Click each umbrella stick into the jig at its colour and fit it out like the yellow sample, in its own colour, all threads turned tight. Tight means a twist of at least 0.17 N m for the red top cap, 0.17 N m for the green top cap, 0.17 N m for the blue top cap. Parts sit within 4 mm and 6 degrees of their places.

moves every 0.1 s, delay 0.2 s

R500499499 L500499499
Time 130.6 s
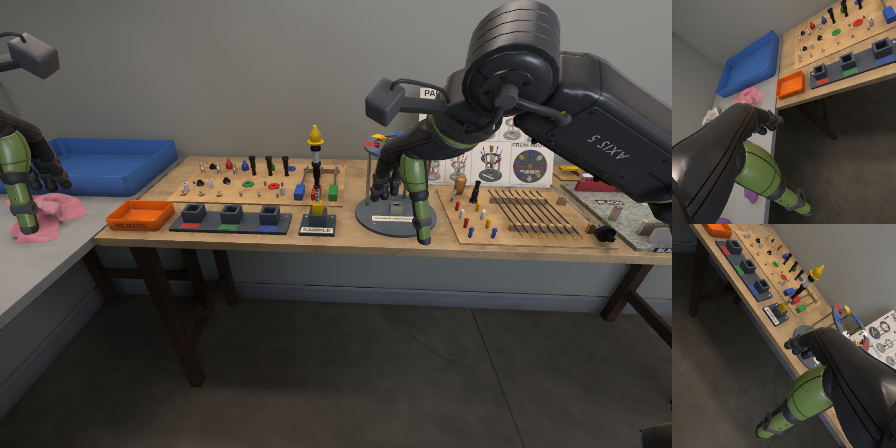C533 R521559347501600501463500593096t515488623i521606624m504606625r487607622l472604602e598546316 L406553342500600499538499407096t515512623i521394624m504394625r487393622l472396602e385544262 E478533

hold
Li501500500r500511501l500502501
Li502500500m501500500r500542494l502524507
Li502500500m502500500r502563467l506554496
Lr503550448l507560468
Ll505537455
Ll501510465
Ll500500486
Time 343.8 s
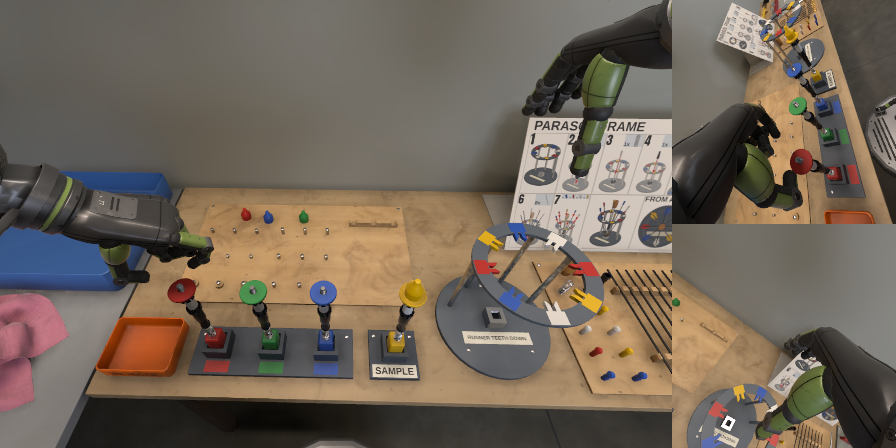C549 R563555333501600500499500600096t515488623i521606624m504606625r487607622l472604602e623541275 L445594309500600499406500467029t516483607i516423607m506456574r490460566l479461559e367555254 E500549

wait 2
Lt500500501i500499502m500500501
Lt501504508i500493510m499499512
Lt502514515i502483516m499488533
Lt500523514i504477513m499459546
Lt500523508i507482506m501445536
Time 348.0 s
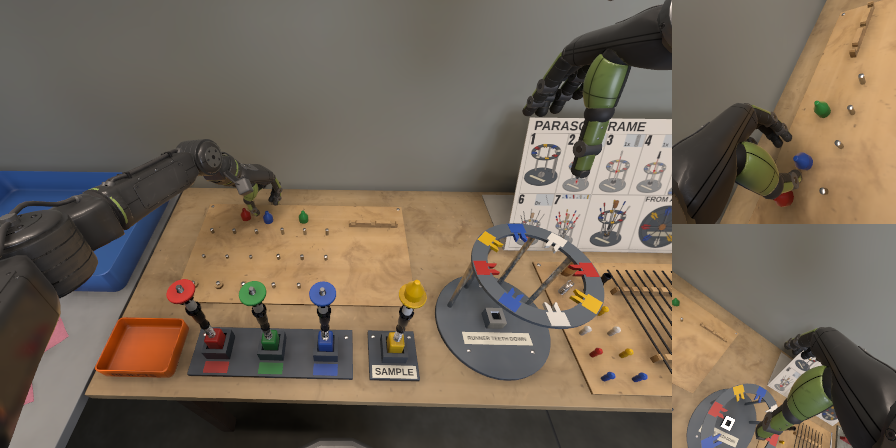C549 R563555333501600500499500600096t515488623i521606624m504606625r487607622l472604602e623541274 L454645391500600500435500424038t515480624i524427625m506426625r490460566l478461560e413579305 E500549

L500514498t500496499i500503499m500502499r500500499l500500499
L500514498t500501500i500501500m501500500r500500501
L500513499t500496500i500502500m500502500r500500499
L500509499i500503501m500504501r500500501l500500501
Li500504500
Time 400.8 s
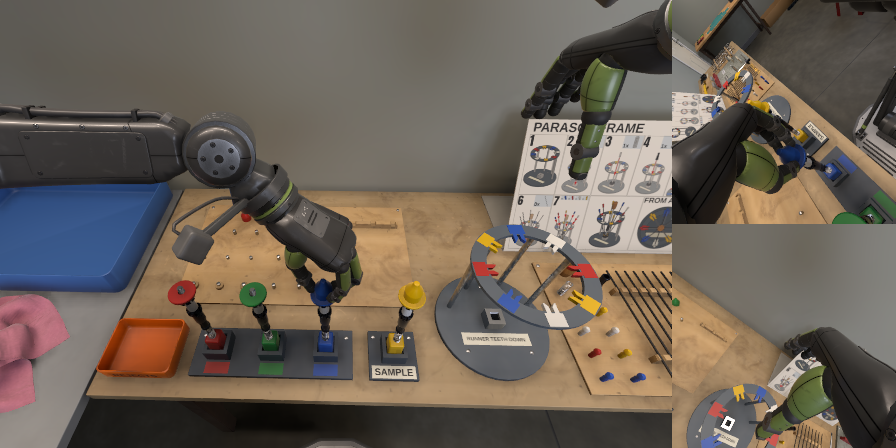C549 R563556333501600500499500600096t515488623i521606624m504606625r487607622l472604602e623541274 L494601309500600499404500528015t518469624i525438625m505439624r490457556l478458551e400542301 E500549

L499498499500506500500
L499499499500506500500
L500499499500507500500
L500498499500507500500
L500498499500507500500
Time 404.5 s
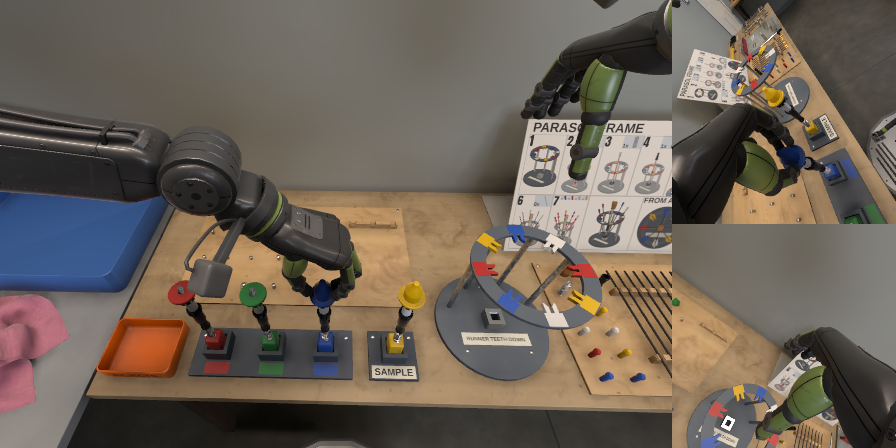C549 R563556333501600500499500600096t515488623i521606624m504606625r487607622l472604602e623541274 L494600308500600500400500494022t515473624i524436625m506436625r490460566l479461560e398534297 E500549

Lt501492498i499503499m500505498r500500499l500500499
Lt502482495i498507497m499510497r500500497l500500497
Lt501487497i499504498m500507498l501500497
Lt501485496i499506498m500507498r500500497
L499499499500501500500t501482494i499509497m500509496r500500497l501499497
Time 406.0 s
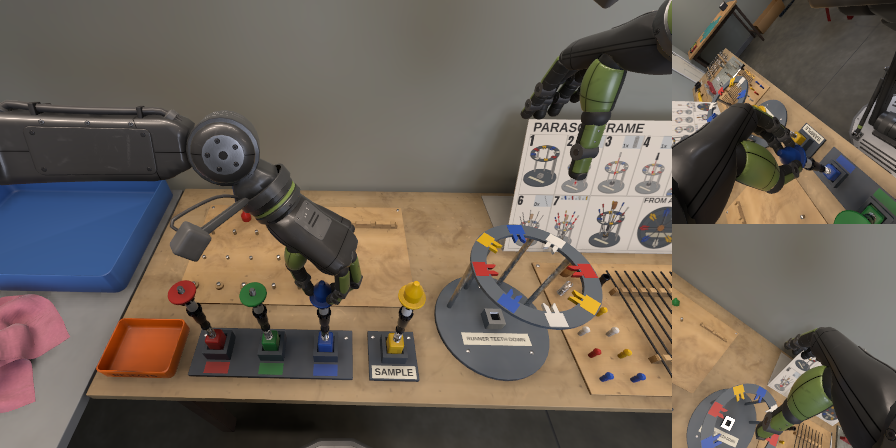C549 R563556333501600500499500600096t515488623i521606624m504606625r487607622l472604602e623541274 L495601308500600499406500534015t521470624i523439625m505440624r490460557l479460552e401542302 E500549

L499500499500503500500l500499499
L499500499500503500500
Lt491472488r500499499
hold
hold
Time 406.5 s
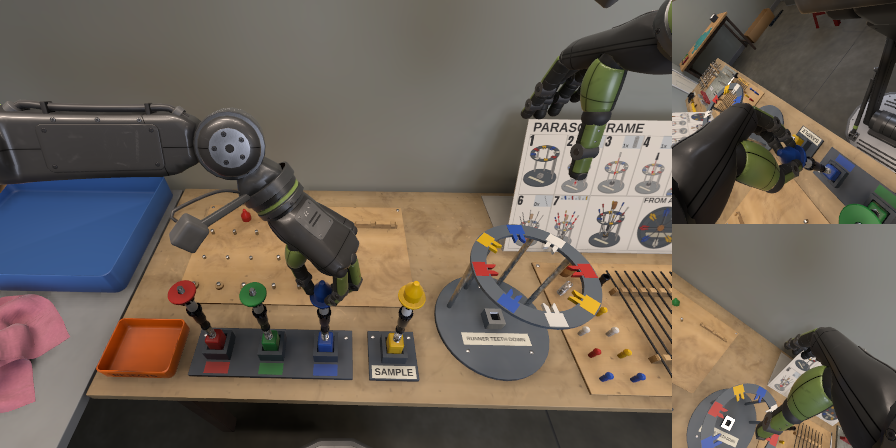C549 R563556333501600500499500600096t515488623i521606624m504606625r487607622l472604602e623541274 L495601308500600500409500541014t521469624i525439625m505440625r490458556l478458551e402543303 E500549

L499499498500504500500t490472488
L499499498500508500500
L500500499500507500500
L500500499500505500500t490472488
hold
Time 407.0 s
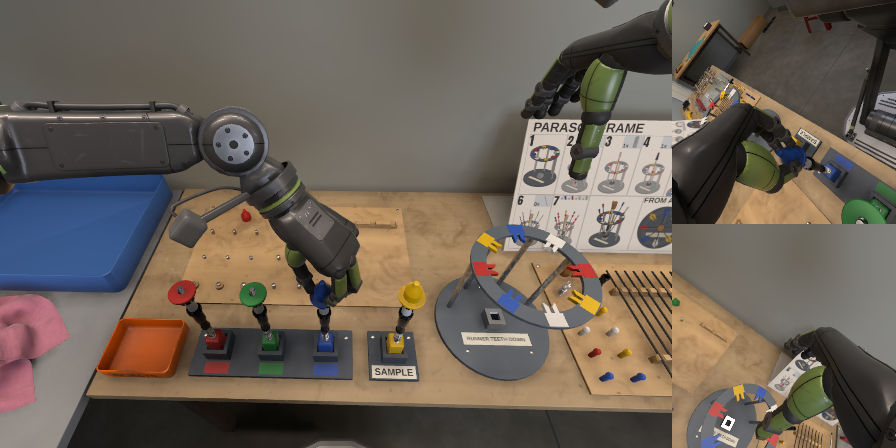C549 R563556333501600500499500600096t515488623i521606624m504606625r487607622l472604602e623541274 L494601308500600500412500547014t520469624i525439625m505440625r490457556l478458551e403544303 E500549

L499499499500503500500
Lt488472488i497514495
hold
hold
L500500499500503500500
L500499499500504500500
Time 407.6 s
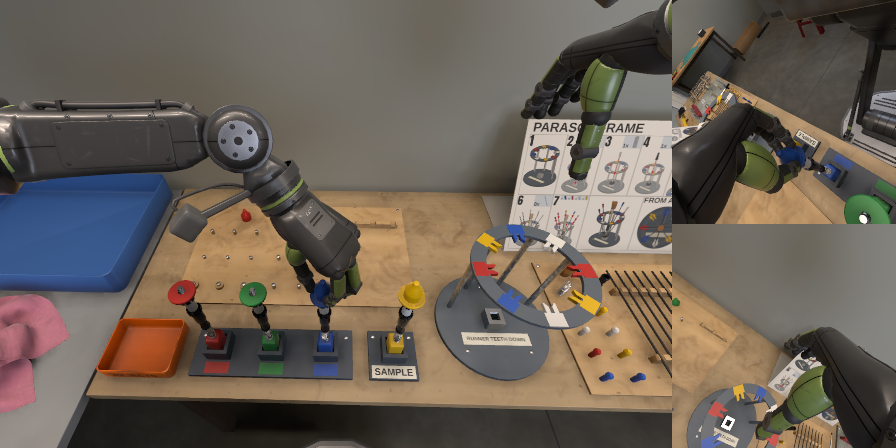C549 R563556333501600500499500600096t515488623i521606624m504606625r487607622l472604602e623541274 L494601308500600500413500550014t519469624i524440625m505439625r490457556l478458551e404545304 E500549

L500499499500504500500t488472488m500515493
L500499499500504500500
hold
L500499499500503499500
L500499500t491473488i498510496m501517492
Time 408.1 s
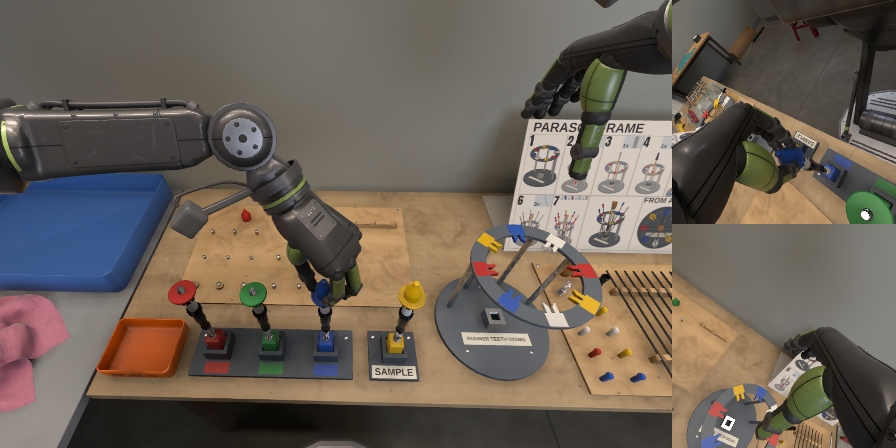C549 R563556333501600500499500600096t515488623i521606624m504606625r487607622l472604602e623541274 L495601308500600500416500554014t517469624i524441625m505439625r490457556l478458551e405545305 E500549

Li498508497m501519491
hold
hold
L499498498500488500500m498518491e492491494
L498497497500478500500t494480492i499505498m499514494
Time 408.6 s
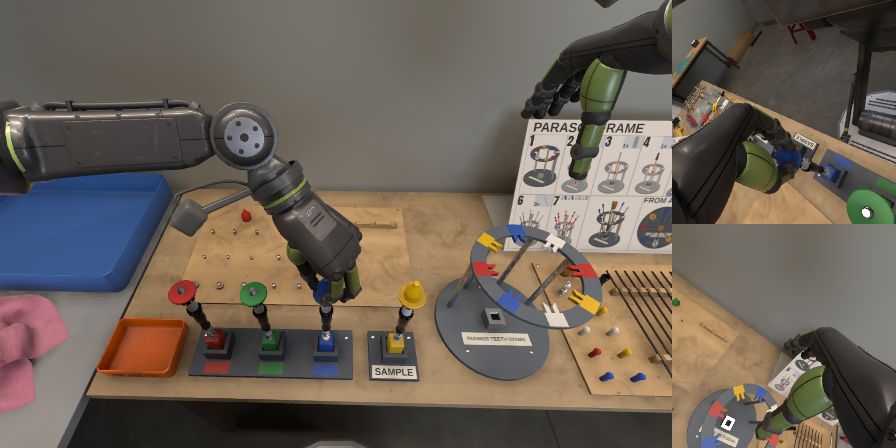C549 R563556333501600500499500600096t515488623i521606624m504606625r487607622l472604602e623541274 L495601308500600499417501556013t514468623i523444624m507437626r490457556l478458551e405546305 E500549

L498497498500485500500t499493498i500501499m500505498
L499498501500494500500t504502501i500497501m501501500
L500498501500484500500t504504500i500495500m500499499
L500499501501469500500t503505500i500494500m500497499e491473487
L499499499501470500500t502508500i500487500m499494498r500502504l500502504
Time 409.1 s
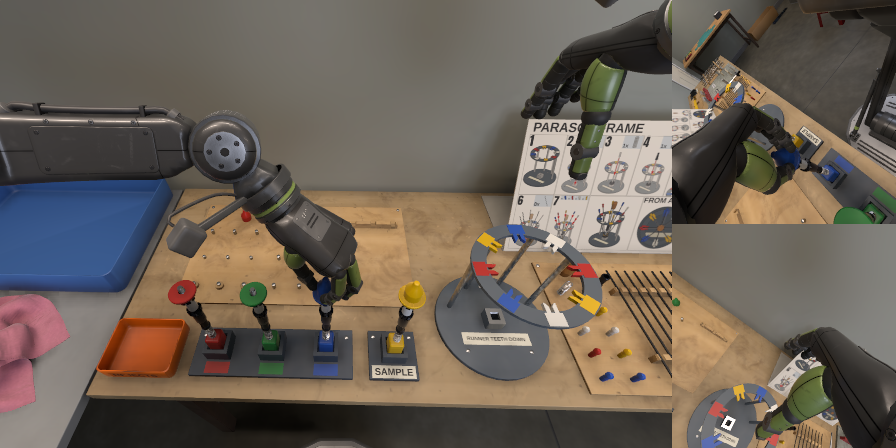C549 R563556333501600500499500600096t515488623i521606624m504606625r487607622l472604602e623541275 L494601308500600499407501537014t511469623i523445624m507434627r490457556l478458551e401543302 E500549

L499498498500484500500t501505501i500486502r500501503l500501503
L499499499499495500500t501502501i500490501m499498499r500502506l501502506
Li500498501m500501500l500500503
Li500502500l500500503
L499499498r500500502l500500502
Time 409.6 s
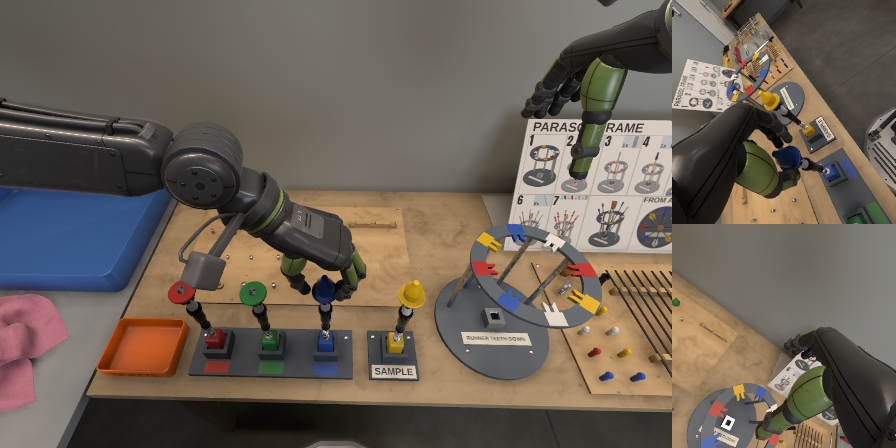C549 R563556333501600500499500600096t515488623i521606624m504606625r487607622l472604602e623541275 L494600308500600499400500501033t514477624i523428625m506428625r490459560l478460554e399533298 E500549

Lt500502500i501500500m500499500r500500502
L499499498501499500500t500507500i500494500m500494500r500500502
L499498499501498500500t500506500i500494500r500500502l500500501
hold
L499499499500501500500
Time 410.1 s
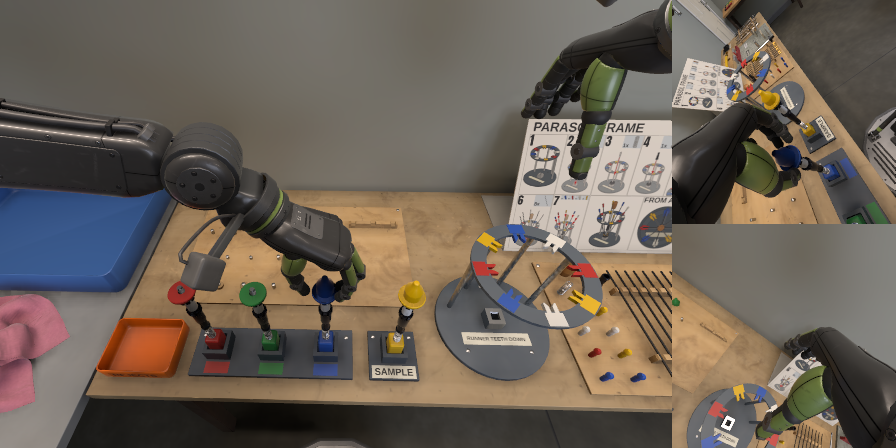C549 R563556333501600500499500600096t515488623i521606624m504606625r487607622l472604602e623541275 L494600308500600500400500501035t515479624i524428625m507428625r490460564l478460558e399533298 E500549

Lr500500501l501501501
hold
hold
Re498504502 L500499500e500505500
L502499502e501506501
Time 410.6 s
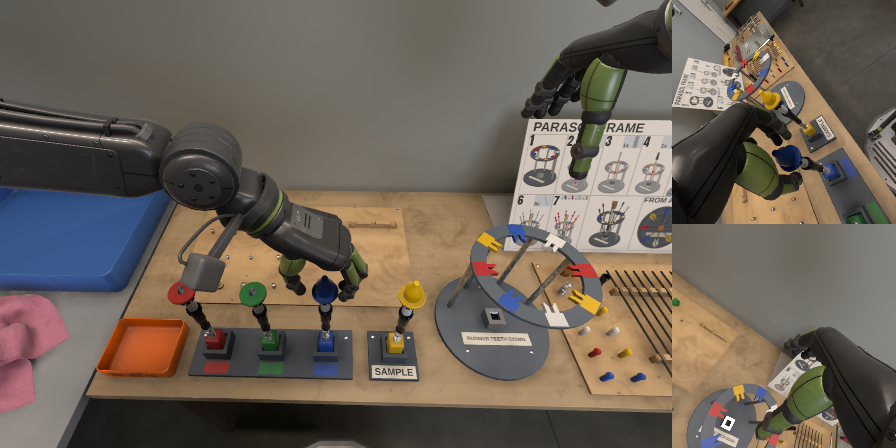C549 R563556333501600500499500600096t515488623i521606624m504606625r487607622l472604602e623541274 L494600308500600500400500501043t515482624i524424625m507424625r490460566l479461560e399533297 E500549

L503499504t500495500i500505500m500505500e504504503
L502498503500499499500e504499502
L500500501t500495500i500505500m500505500
Lt500496500i500502500m500501500
L499499499500501500500t501489498i499505499m499505499r500500498l500499498
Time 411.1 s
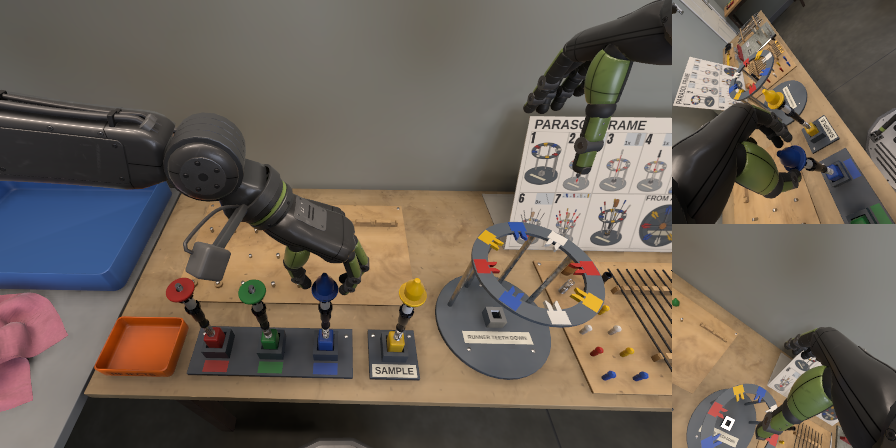C549 R563554333501600500499500600096t515488623i521606624m504606625r487607622l472604602e622541275 L495599310500600499400500500035t515478624i524428625m507428625r490460566l479461560e399533298 E500549

L499499498500500500500t500496500i500505500m500505500r499500500l500499500
L499499499500499500500t500497500
Lt500504501i501503501m500504501r500500501l500500501
L500499499500501500500i500505500m500504500
Li500506500m500505500
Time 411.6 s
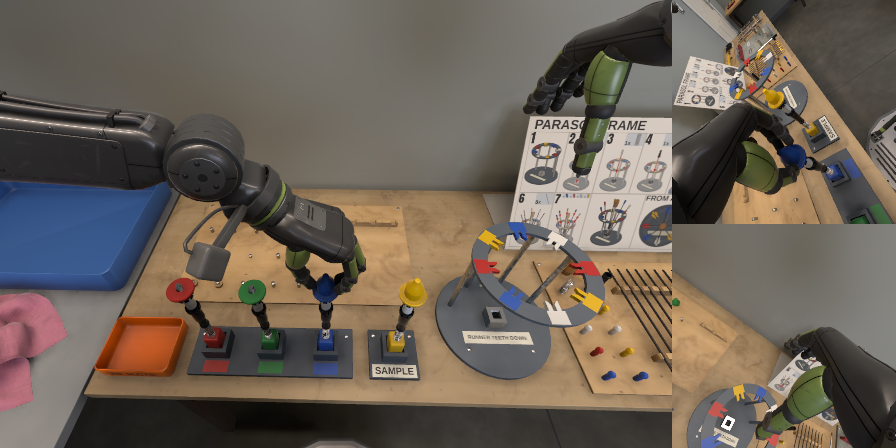C549 R563554333501600500499500600096t515488623i521606624m504606625r487607622l472604602e622541275 L495599310500600499400500499023t515472624i524434625m507434625r490460566l479460560e399533298 E500549

L499500499500499500500t500501500i500506500m500505500
Lm500505500
Li500500499m500505500
L499499499t500495499i499503499m500501499
Lt501484496i499508497m499505497r500500498l500500498
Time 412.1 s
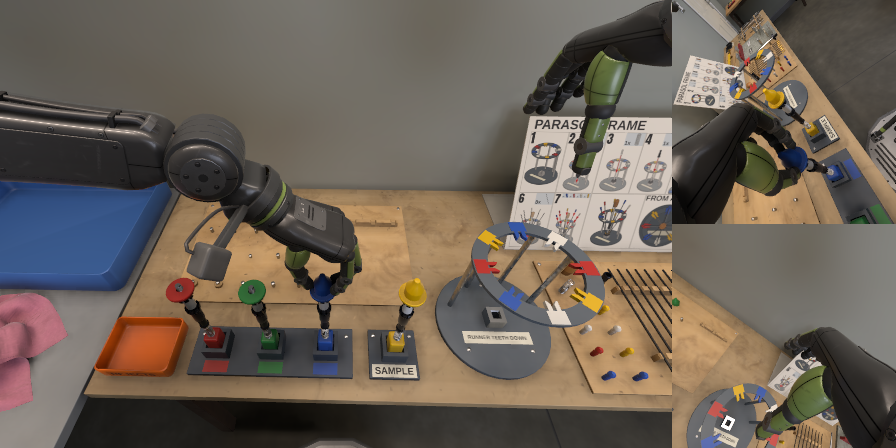C549 R563554333501600500499500600096t515488623i521606624m504606625r487607622l472604602e622541275 L495599310500600499400500499020t515476625i524440626m506441626r490460566l479460560e399533298 E500549

L499499499500501500500t502476493i498512496m499509495r500500497
L500499498501507500500t502476493i498512496m499510495r500500497l501500497
L500499498500514500500i497512496r500500497
L500499497500518500500t502476492i497513495r500500497l501499498
L500499497500519500500t501473491i497515494m500511495r500500497l500500498
L500499498500518500500t500471489i497517493m500511494r500500497l500500498
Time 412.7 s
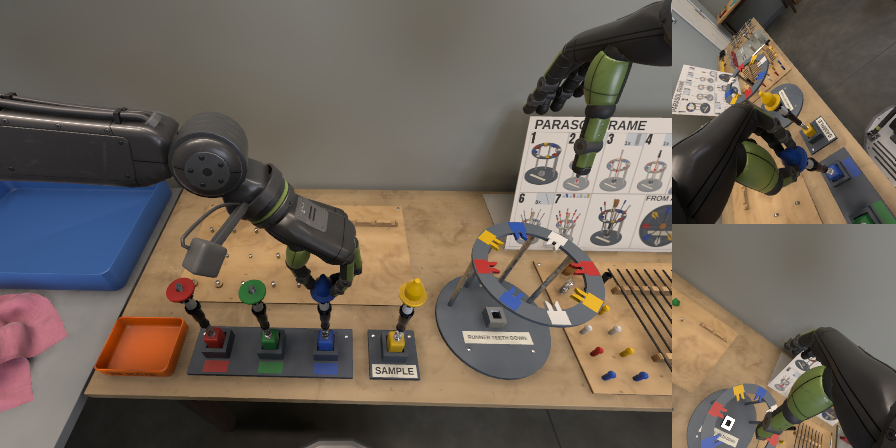C549 R563554333501600500499500600096t515488623i521606624m504606625r487607622l472604602e622541275 L495599310500600499400500510016t516473624i524441626m505442624r490460563l479460557e400535299 E500549

L500499498500517500500t499469488i497518493m500511494r500500497l500500498e508507507
L500499498500513500500t497469488l500499498
L499499498500509500500m500510495r500499498l500499498
L499499498500506500500
Lt494470488i497519492l500499498
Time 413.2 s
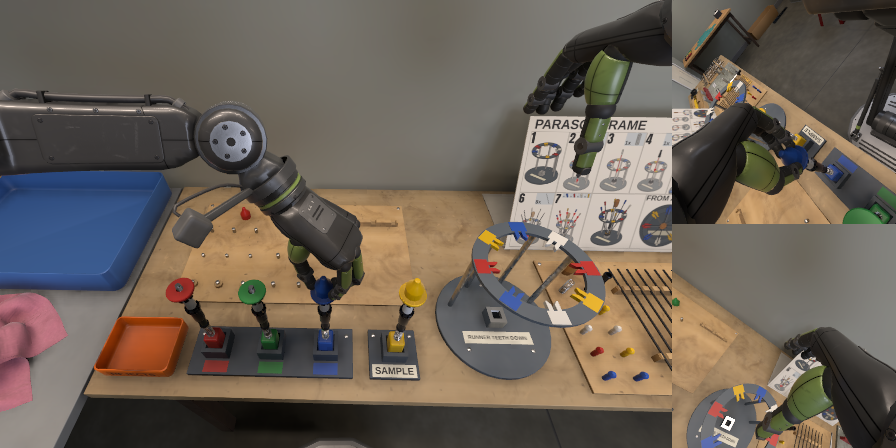C549 R563554333501600500499500600096t515488623i521606624m504606625r487607622l472604602e622541275 L496599309500600499408500539015t520472624i523440626m505444624r490460558l479460553e403541303 E500549

L499499499501503500500t493470488r499499499
L499499499501503500500
hold
Lt491470488m500509496r500498499
hold
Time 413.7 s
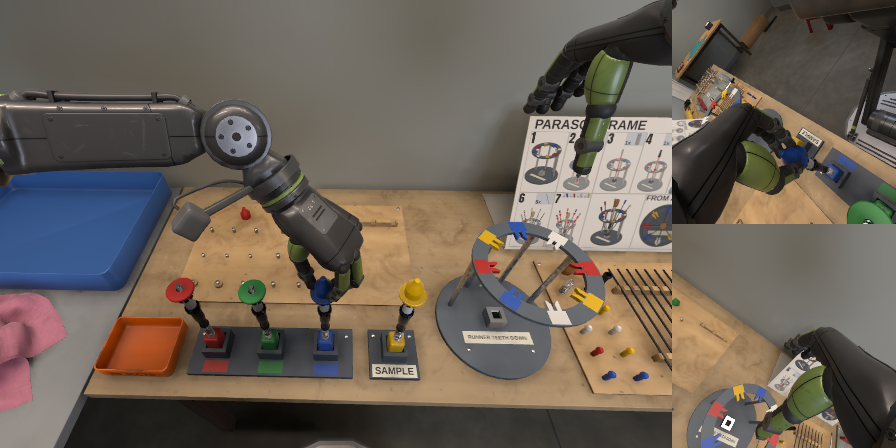C549 R563554333501600500499500600096t515488623i521606624m504606625r487607622l472604602e622541275 L496599309500600500411500545014t521472624i524440626m506444624r490459557l478458551e404542303 E500549

hold
L500499499500503500500
L500499498500505500500t490470488
L500499498500504500500
L499499499500503500500t489470488
L499499499500503500500
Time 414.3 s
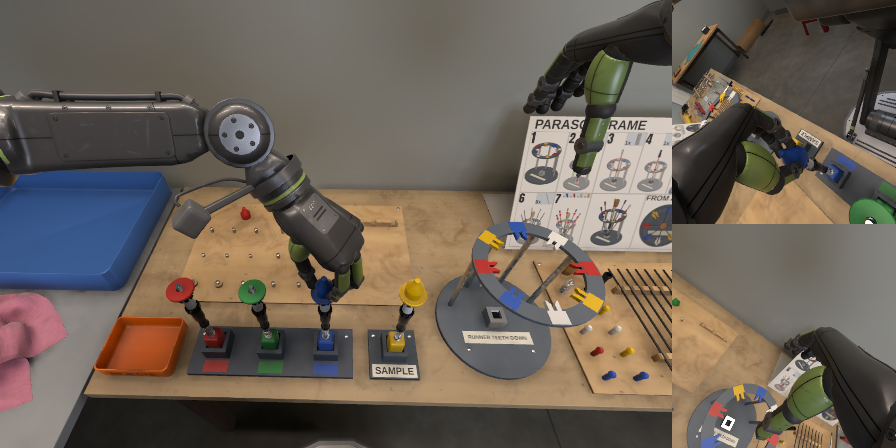C549 R563554333501600500499500600096t515488623i521606624m504606625r487607622l472604602e622541275 L496599309500600500413500548014t521472624i524440626m505444624r490457556l478458551e405542304 E500549

L499499499500504500500t488470488
hold
Lt487470487
hold
hold
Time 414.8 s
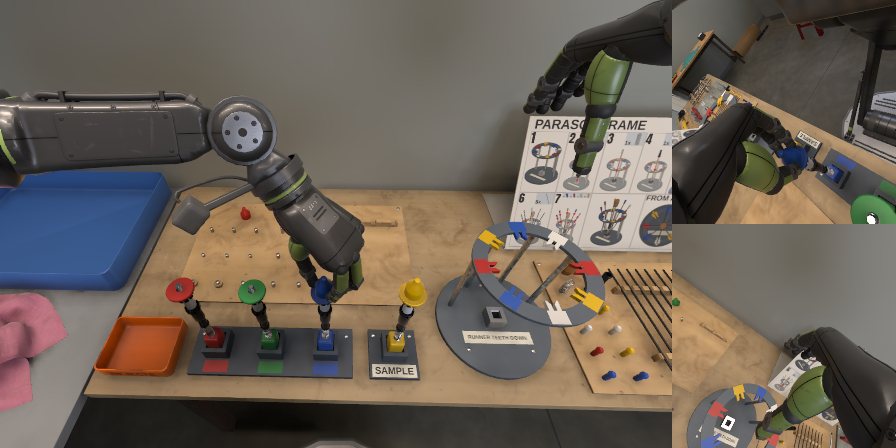C549 R563554333501600500499500600096t515488623i521606624m504606625r487607622l472604602e622541275 L496599309501600499414501552015t518472624i524441626m505444624r490457556l478458551e405543304 E500549

L499498498500493501500
L499497498500486501500t494477492i497513495m500507497
L497497498t499492498i499504499m500503499
L496497497501496500500t503501500i500499500m500500499
L496498498501484500500t503503500i500497500m500498500e491487491
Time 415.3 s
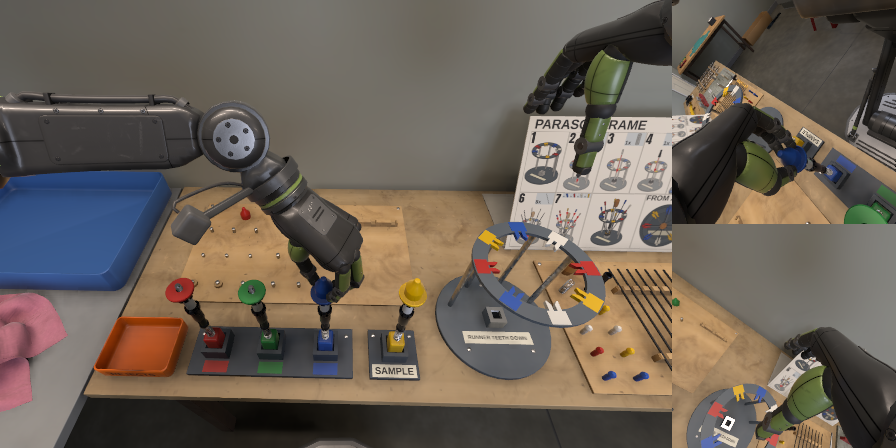C549 R563554333501600500499500600096t515488623i521606624m504606625r487607622l472604602e622541275 L495599308500600499409500540015t511472624i524441626m505443625r490457556l478458551e403542303 E500549

L498499499500467500500t502504500i500495500m500496500e487475485
L499498498500470500500t502507500i500490499m500488500r500502504l500502504
L499498498500485499500t501504500i499492499r500501504l500501503
L499499499t501500500i499496500m501493500r500502507l501502506
L499500500500499500500t500497500
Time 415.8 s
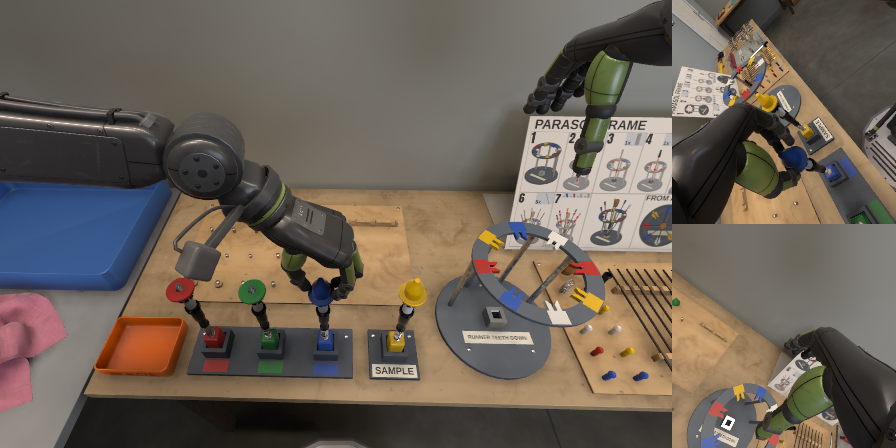C549 R563554333501600500499500600096t515488623i521606624m504606625r487607622l472604602e623541275 L495598308500600500400500505030t515479624i525432625m506434625r490458558l478460553e399534298 E500549

L499500499r500500503l500500503
Lr500500502l500500502
Lr500500502
L499499498
L498499498500500501500t500498501i500503500m500502501r500500501l501500501
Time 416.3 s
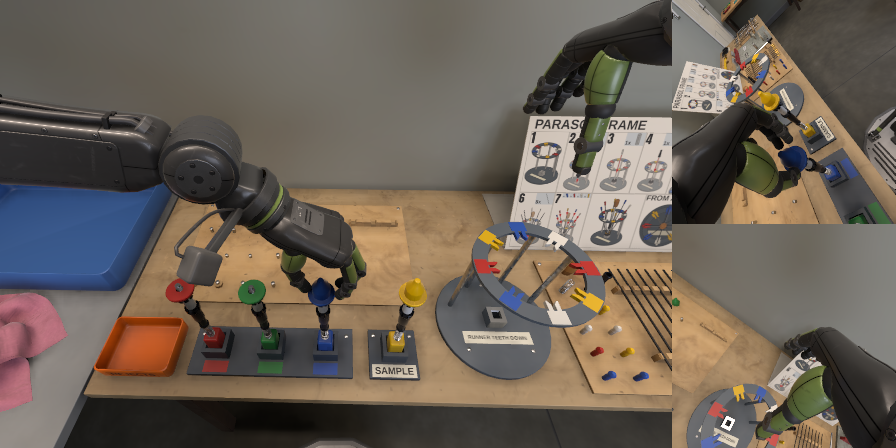C549 R563554333501600500499500600096t515488623i521606624m504606625r487607622l472604602e622541275 L495598308501600500400501503031t515476624i524430626m506430625r490459564l478461558e398533297 E500549

L497499498500499501500t500496501i500506500m500504501
L498499498500498500500t500495500i500506500m500505500l500500501
Lt500493500i500506500m500506500
L499499499500501500500t500494500i500506500m500506500
Lt500500499i500506500m500503500
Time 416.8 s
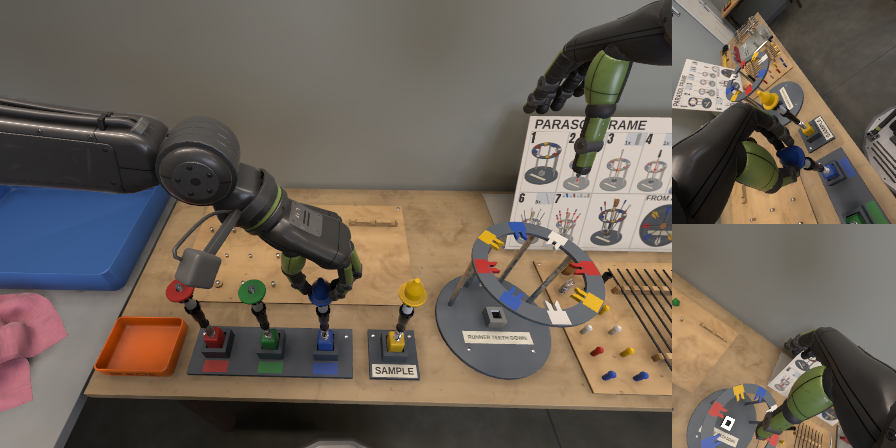C549 R563554333501600500499500600096t515488623i521606624m504606625r487607622l472604602e622541275 L494598308500600500400500502022t515473625i524436626m506434626r490459566l479461559e398533297 E500549

L500500499500499500500t500492498i499504499m500504498
L499500499t502480494i498508497m499509496r500500498l501500498
Lt503470489i498511495m499512494r500500497
Lt503469488i498513495m499513494l501500497
Li498514494m500514493r500500497
